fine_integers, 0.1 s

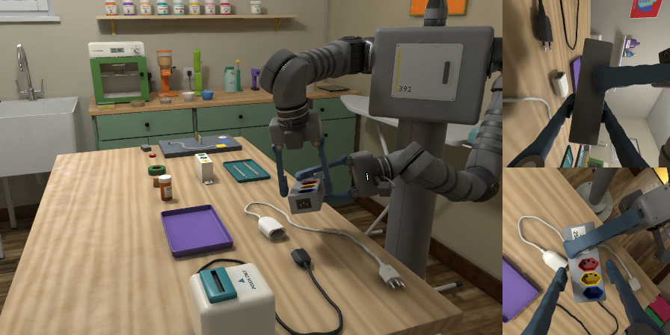R 642 -155 132, -23 10 -97, -24 96 16, 80. L 594 -176 109, 50 -84 -22, 1 -24 97, 41. Camera 1416 136 465, -83 -45 -33, -48 88 -1
64206,-15539,13159,3868,-28972,-1980,8045,59427,-17631,10859,17735,3792,4636,4077

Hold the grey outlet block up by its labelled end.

65801,-13885,15804,4512,-29414,-1930,5645,57165,-17148,10831,17581,3644,4325,3122
